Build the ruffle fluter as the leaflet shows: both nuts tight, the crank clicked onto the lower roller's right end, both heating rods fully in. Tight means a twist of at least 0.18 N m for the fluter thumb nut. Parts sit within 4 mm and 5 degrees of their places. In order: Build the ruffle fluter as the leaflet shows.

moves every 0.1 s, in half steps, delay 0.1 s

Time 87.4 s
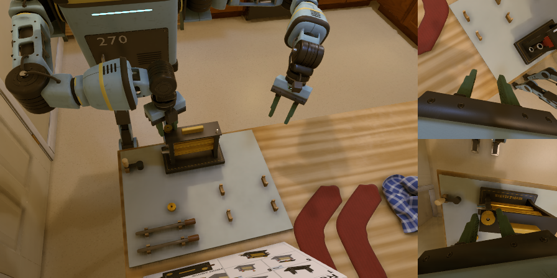C554 R476681387501600502577498564037e400628376 L565678400478591465415499552044e581620496

R500500500498396501500
R500500500498414501500
R500500500500454500500
hold
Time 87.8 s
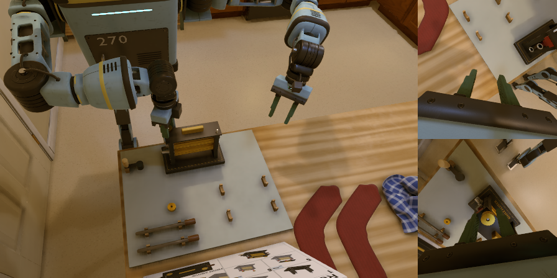C554 R476681387501600501520499598037e400627376 L565678400478591465415499552044e581620496

hold
R503496501500500500500
R504494500500500500463
hold
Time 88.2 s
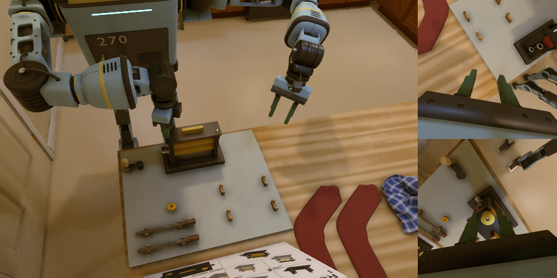C554 R476681387501600501517498598037e400627376 L565678400478591465415499552044e581620496

hold
hold
R500500500500508500500
R500500500500544500500
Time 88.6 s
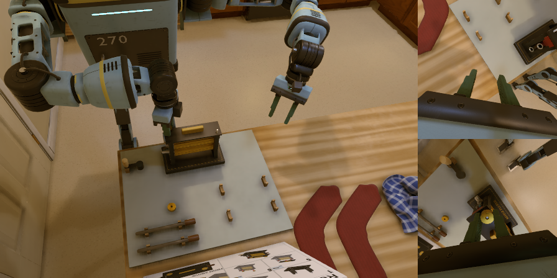C554 R477680387501600502518498598024e400626376 L565678400478591465415499552044e581620496

R500500500500584500500
R500500500500604500500
R500500500500606500500
R500500500502606499500
